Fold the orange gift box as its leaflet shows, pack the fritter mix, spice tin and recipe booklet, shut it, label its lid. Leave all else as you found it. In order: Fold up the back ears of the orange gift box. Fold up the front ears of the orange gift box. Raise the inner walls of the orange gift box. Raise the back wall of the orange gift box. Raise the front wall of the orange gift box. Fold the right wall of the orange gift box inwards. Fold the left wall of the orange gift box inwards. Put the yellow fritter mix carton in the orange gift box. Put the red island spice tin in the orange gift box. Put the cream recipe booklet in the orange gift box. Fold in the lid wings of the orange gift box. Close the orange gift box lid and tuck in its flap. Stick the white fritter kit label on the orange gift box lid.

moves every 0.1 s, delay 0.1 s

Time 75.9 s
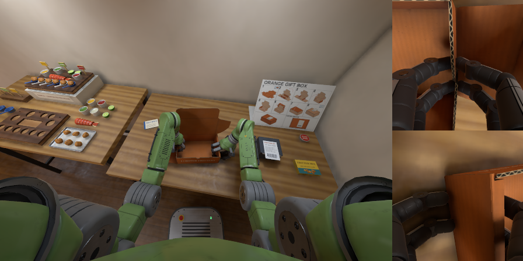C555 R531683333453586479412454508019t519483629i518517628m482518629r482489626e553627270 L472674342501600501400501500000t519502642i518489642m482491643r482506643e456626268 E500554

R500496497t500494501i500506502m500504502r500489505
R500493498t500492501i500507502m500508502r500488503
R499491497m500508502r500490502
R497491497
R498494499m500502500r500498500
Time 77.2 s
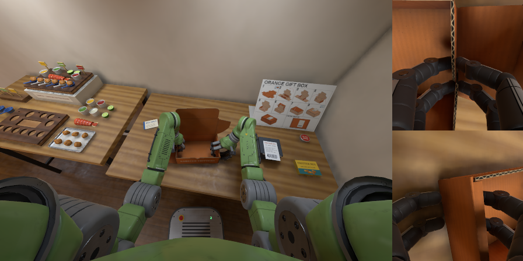C555 R530679331450583476413451511035t519474630i518525630m482525631r482475630e552625269 L472674341501600501400501500000t519502642i518489642m482492643r482506643e455626266 E500554

hold
hold
R499502499504499494500t500507500i500495500m500494500r500505500 Lt500493496i500507498m500506498r500495498
R499504499508499488500t500512500i500489500m500489500r500511500 Lt500501500i500501500m500501500r500499500
R499504499509499485500t500512500i500488500m500488500r500512500 Li500499500m500499500r500501500
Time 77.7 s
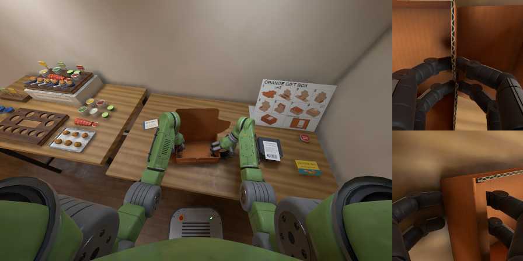C555 R530680331458589480409458507024t519481630i518521630m482521631r482479630e551627266 L472674341500600501400500500000t519503642i518488642m482491643r482507644e455626266 E500554

R500504499508498485500t500499500i500498499m500498499r500502499 Lt500501501i500498500m500498500r500502500
R500504500508498484500t500503497i500492495m500491495r500508495 Lt500501501i500498500m500498500r500502500
R500505501507499484500t500509493i500484489m500483488r500516489 L500498500t500523504i500523481m500480502r500522502
R500504501507499484500t500515490i500478485m500477484r500522485 L500483499499500499500t500520501i500525474m500495498r500507498
R499504500506499485500t500511493i500484490m500483489r500518488 L499468496497500498500t500503496i500508476m500514491r500488491
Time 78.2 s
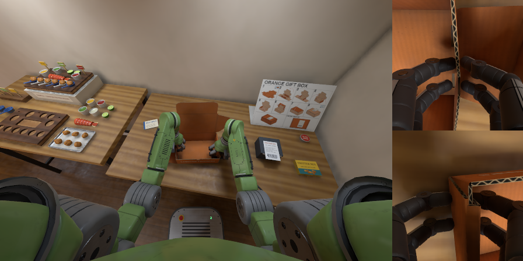C555 R531682332486599493401486501006t519488627i518510625m482510626r482488627e548628260 L472672341501600500400501500002t519521646i518504629m482479645r482520645e456624267 E500554

R499502499504499491500t500509495i500486493m500485491r500517489 L492462494497500497500t500487492i500515486m500523489r500478489
Ri500487495m500486492 L483462492499500496500t500484491i500515495m500517488r500484488
Ri500489496m500487493r500516489 L472462491501500496500t500491489i500516499m500504480r500498480
Rt500508495i500490497m500489495r500515490 L463465491501500496500t499494481i500510498m500497484r500506486
Rt499506495i500491497m500491496r500513491 L457476493500500496500t498498484i500507496m500488494r500512495
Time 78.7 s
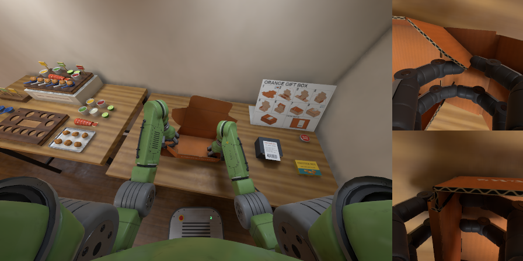C555 R531682332494600496400494500006t519488627i518510625m482510627r482488628e547629259 L461652337508600499400508499000t519519636i518508626m482493625r482507625e452614265 E500554

Rt499504497i500492497m500491495r500512492 L453489496499500496500t499501496i500484505m500488507r500512507e487491501
Rt500504498i500492497m500492495r500510493 L449498500498501496500t500493499i500477507m500496507r500504506e486496508
Rt500503498i500493497 L449503501497500496500t500499501i500475504m500495503r500505503
Ri500493498m500492496 L456511499497500495500t500506500i500478501m500491500r500509501
Ri500494498m500493496 L467521497497500494500t500514501i500480500m500486500r500514500
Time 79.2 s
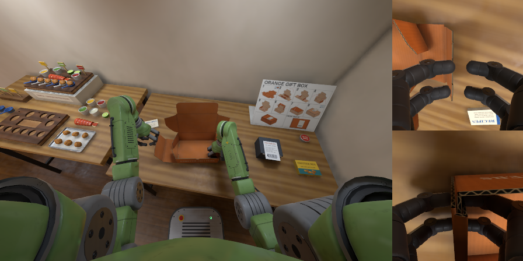C555 R531683332494600496400494500006t518488627i518510626m482510627r482488628e547629259 L436652336517598495402517499021t518520630i518483630m482481630r482519630e444611268 E500554

Rt500503499 L481534494497500493500t500511501
Rr500509494 L496544491496499491500e495518499
L509542490497499490500e498515496
Re500498500 L517533491498499489500
L524519492498498488500t500500499
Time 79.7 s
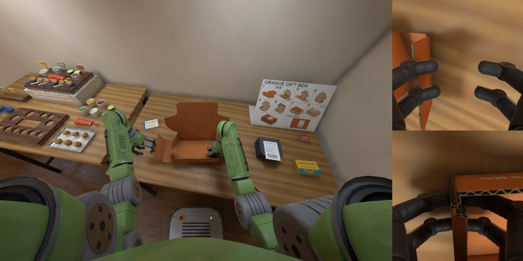C555 R531682332495600496400495500006t518488627i518510626m482510627r482488628e547628259 L435671333535593489406535496046t518531631i518469630m482470630r482530630e441618268 E500554

Ri500495499 L530506494499498488500m500499500
L532497496500498487500
L531492498500498486500
Rt500502499 L530490499500498485500
L530491499501499485500
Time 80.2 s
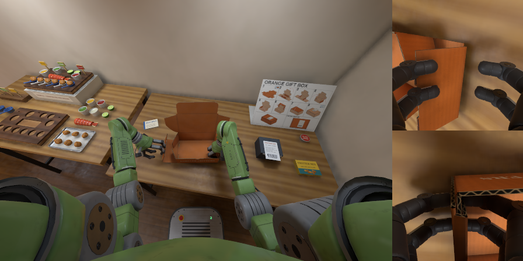C555 R531682332495600496400495500006t518488627i518510626m482510627r482488627e547628259 L452670331558581490418557492046t518531630i518469630m482469630r482531630e443622265 E500554

L530493499501499488500
Rm500494497 L530495500502499491500m500499501
Rr500510493 L530496500
L529498499502500500500
L529499500502501504500
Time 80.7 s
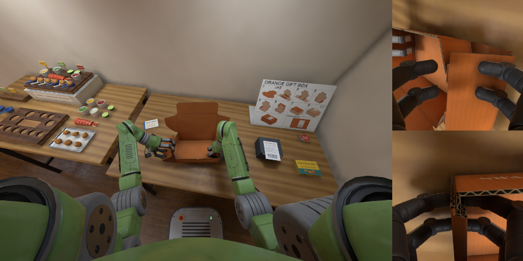C555 R531682332495600496400495500006t518488627i518510626m482510627r482488627e547628259 L467667331567574493426567493046t518531630i518469630m482469631r482530629e446627262 E500554

L528501501501501508500r500500502
L522503502499501509500
L516506501498501508500
Ri500494498 L510511501497500506500
L504515500496500505500r500500501
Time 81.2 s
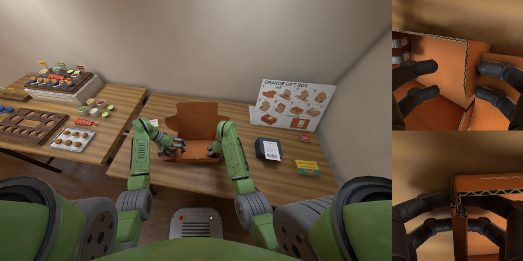C555 R531682332495600496400495500006t518488627i518510626m482510627r482488627e547628259 L478671332555583490416554493046t518531630i518469630m482469631r482531631e449628262 E500554

L501517500495501504500
L500516500496501503500
L501510500498500502500
Rt501502500
hold
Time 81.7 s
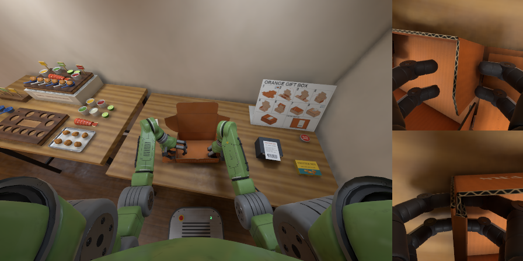C555 R531682332495600496400495500006t518488627i518510626m482510627r482488627e547628259 L478677332551585485414550491046t518531630i518469630m482469631r482531631e450629265 E500554

L500500499
L500499499500500500500r500500499
L499492500502501506500
L499483501504502512500
Ri500495498 L499479502504502515500
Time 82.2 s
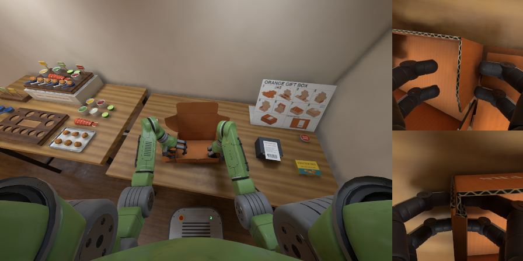C555 R531682332495600496400495500006t519488627i518510626m482510627r482488627e547628259 L477673333543589487410542493046t518531630i518469630m482469631r482530630e451627264 E500554

L498479502504501515500
L497477502505501515500
L497475502505502514500
L497472503504502512500r500500501
L496468504504501510500
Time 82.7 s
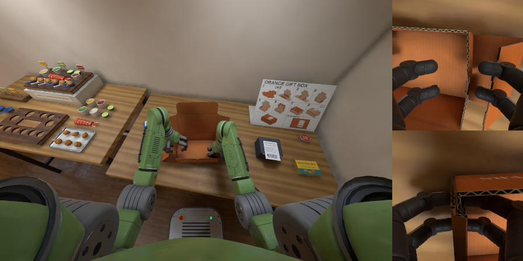C555 R531682332495600496400495500006t519488627i518510626m482510627r482488627e547628259 L474659335516599495401516499046t518531630i518469630m482469631r482531631e453620264 E500554

L495466504504500509500
L495468504504500508500
Rr500510493 L497480502502500505500
hold
hold
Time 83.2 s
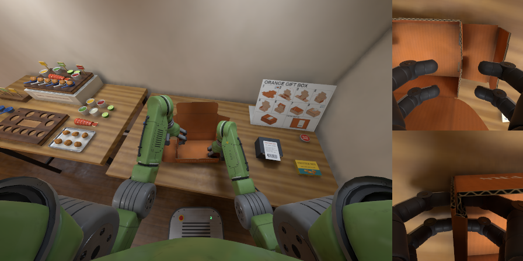C555 R531682332495600496400494500006t519488627i518510626m482510627r482488627e547628259 L472648337507600500400507499046t518531630i518469630m482469631r482530631e455612265 E500554

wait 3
L501500499
Rr500510492
hold
hold
L485507500500500501500t500493500i500505500m500506499r500494499
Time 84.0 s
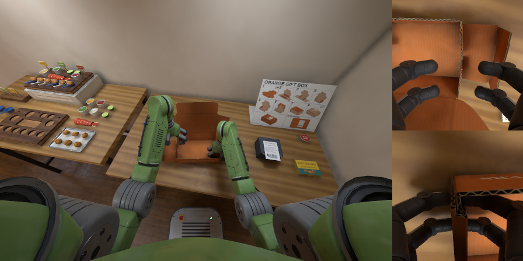C555 R531682332494600496400494500006t519488627i518510626m482510627r482488627e547628259 L472649337507600500400507499046t518531630i518469630m482469631r482530631e455612265 E500554

L471515502500500503500t500488500i500511500m500512499r500489499
L465517502500500503500t500497499i500504499m500504498r500496498
Rr500511492 L467517502500501503500t500494497i500511495m500511495r500489495
L475518501500500503500t500501500i500503500m500503500r500497500
Ri500494498 L483519500t500499501i500503502m500503502r500497502
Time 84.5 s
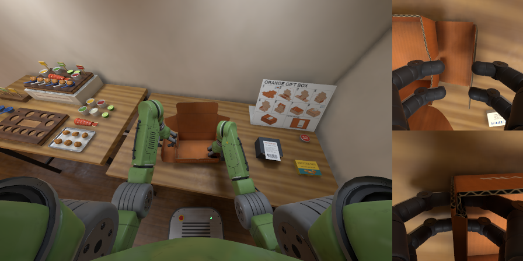C555 R531682332495600496400495500006t519488627i518510626m482510627r482488627e547628259 L457658338502600499400502499025t518521629i518480628m482481628r482519628e452616264 E500554

L491519499501500502500t500499502i500500503
L495520499t500499500i500503500m500503500r500497500
L497521499t500492496i500513494m500513494r500487494
L497519499500500501500t500498499i500503499m500502499r500498499
L499511499t500500502i500497502m500496502r500504502
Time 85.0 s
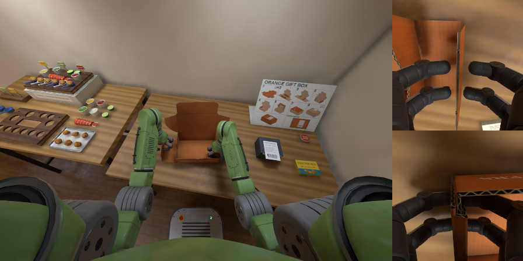C555 R531682332495600496400494500006t519488627i518510626m482510627r482488627e547628259 L453669338501600499400501499013t518517628i518488627m482488627r482512627e451622263 E500554

Lt500502502i500493503
Lt500501501
L500500499
Lt500495500i500503500m500503500r500497500
Lt500494500i500505500m500505500r500495500
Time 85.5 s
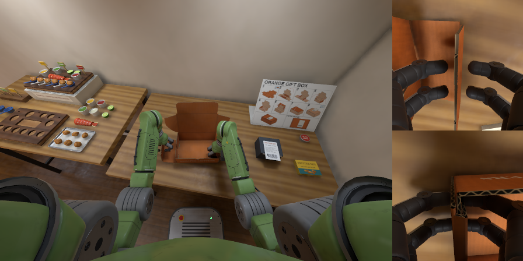C555 R531682332495600496400494500006t519488627i518510626m482510627r482488627e547628259 L453670338500600500400500499021t518518630i518481630m482481631r482519631e451623263 E500554

Lm500505500r500495500
Lt500497500i500505500m500505500r500495500
Lt500498500i500505500m500505500r500495500
Lt500497500i500505500m500505500r500495500
Lt500497500i500505500m500505500r500495500
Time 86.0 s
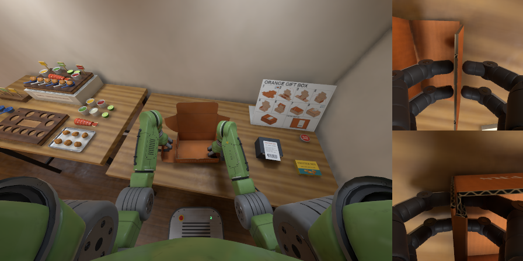C555 R531682332495600496400494500006t519488627i518510626m482510627r482488627e547628259 L453670338500600500400500499007t518512630i518489631m482489631r482511631e451623263 E500554

Lt500496500i500505500m500505500r500495500
Lt500496500i500505500m500505500r500495500
Lt500496500i500500499m500501500r500500499
Lt500498498i500505496m500506496r500494496
Lt500492493i500515489m500515489r500484489
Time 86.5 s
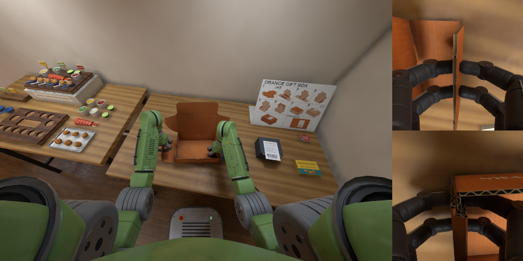C555 R531682332495600496400494500006t519488627i518510626m482510627r482488627e547628259 L453670338500600500400500499000t518508631i518492631m482492631r482508631e451623263 E500554

Lt500487489i500524482m500524481r500476482
Lt500485488i500524481m500525480r500474480
Lm500524481
Li500523482
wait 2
L502498499
Rt499502500 L506492499500500500500
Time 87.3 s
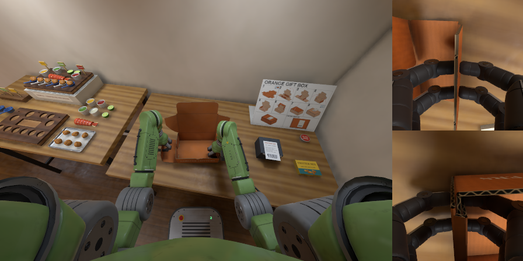C555 R531682332495600496400495500006t519488627i518510626m482510627r482488627e547628259 L453669338500600500400500499000t518508630i518493630m482494630r482508630e451623263 E500554

L509486499500500501500
L512483499500500502500
L515481499500500502500
Ri500495498 L519481499500501502500
L522481499500501502500
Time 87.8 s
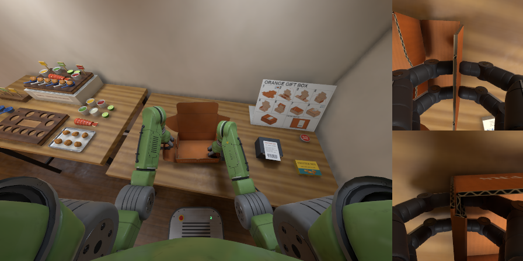C555 R531682332495600496400495500006t518488628i518509626m482510626r482488627e547628259 L459661338495600500400495499000t518507630i518493630m482493630r482508630e453618264 E500554

L525484499500500502500
Ri500495499 L526487500500500501500
L525490500
Rt500501500 L521494499
L506499499
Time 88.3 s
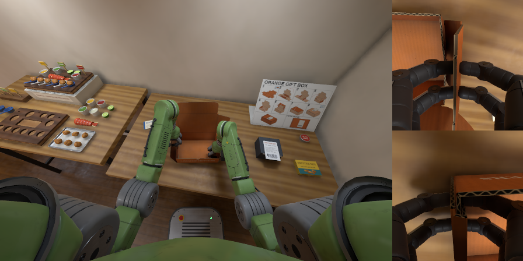C555 R531682332495600496400495500006t518488628i518510626m482510626r482488627e547628259 L470654338493600500400493499000t518507630i518493630m482493630r482508630e457614267 E500554

L489504499
Rm500495498 L480507499
L479510499500500498500
L480512499500500497500
L482512499
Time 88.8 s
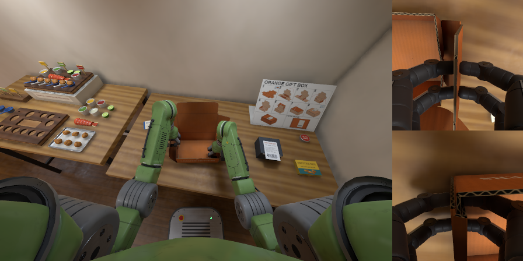C555 R531683333495600496400495500006t518488628i518509626m482510626r482488627e547628259 L463657338494600500400494499000t518508630i518493630m482493630r482508630e454617265 E500554

L489507499500500498500
hold
Rr500510492 L500501499
hold
hold
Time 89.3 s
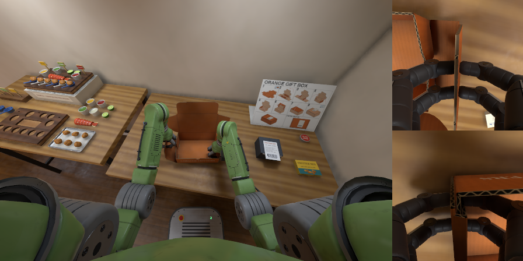C555 R531683332495600496400495500006t518488628i518509626m482510626r482488627e547628259 L459659338496600500400496499000t518508630i518493630m482493630r482508630e453618265 E500554

hold
Rr500511492 L500501499500500499500t500491494i500514492m500515491r500484491
L499502499500500498500t500499499i500502499m500502499r500498499
Ri500495498 Lt500501500i500499500m500499500r500501500
L500500499t500502500r500501500
L499493499t500502500i500498500m500498500r500502500
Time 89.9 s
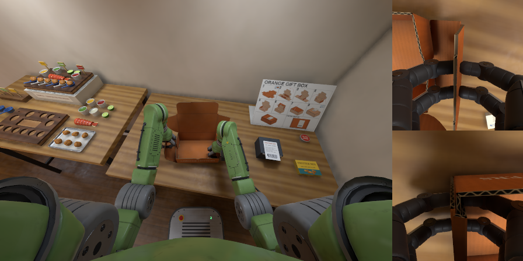C555 R531683332494600496400494500006t518488628i518509626m482510626r482488627e547628259 L459660338498600500400498499001t518509630i518492630m482492631r482509631e453618264 E500554

L499486499t500503500i500498500m500498500r500502500
L500483499t500508500i500491500m500491500r500508500
L499482499500500499500t500513500i500486500m500486500r500512500
L494480497500501494500t500516501i500483500m500482500r500516500
L490479495500500490500t500513500i500485500m500485500r500514500
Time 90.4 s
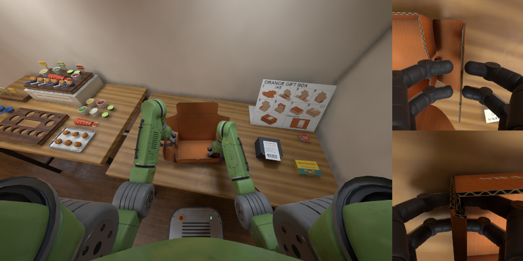C555 R531683332494600496400494500006t518488628i518509626m482510626r482488627e547628259 L458651338502600500400502500028t518523631i518479630m482479631r482521631e452613265 E500554

Rt500502499 L492486496500500492500
hold
L500499499r500502500
hold
L497500499
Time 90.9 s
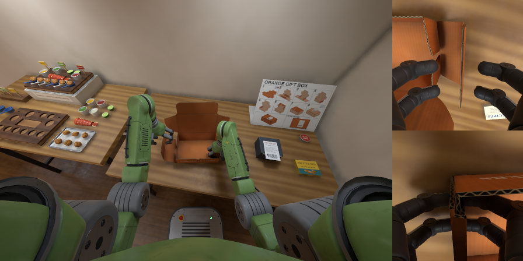C555 R531683332494600496400494500006t518488628i518509626m482510626r482488627e547628259 L456648337509600500400509500045t518531630i518470630m482470631r482530631e451611264 E500554

L477502499498500497500
L457504499497499495500
L451508499496499494500
L457514498496499493500
L474529495497499493500
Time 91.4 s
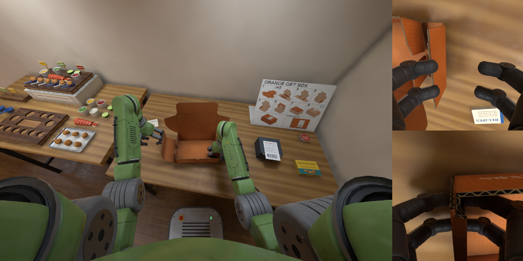C555 R531683332494600496400494500006t518488627i518509626m482510626r482488627e547628259 L440651337517598495401517498045t518531630i518470630m482470631r482530631e445609268 E500554

L491543491497499492500
L501549490497499491500e497525496
L506544491498499490500
L516531491498499489500
Ri499495498m499495498 L524516493499498487500
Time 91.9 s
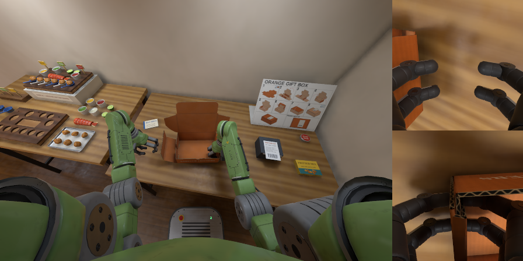C555 R531682332494600496400494500006t518488627i518509626m482510626r482488627e547628259 L437672332534593490406534495045t518531630i518470630m482470631r482530631e442620266 E500554

Ri499495498m499495498 L528501496500498486500
Ri499495498m499495498r499511493 L528491497500498485500
Ri499495498m499495498r499511493 L528487498500498485500
Ri499495498m499495498r499511493 L528488499501498485500
Ri499495498m499495498r499511493 L528490500501499486500
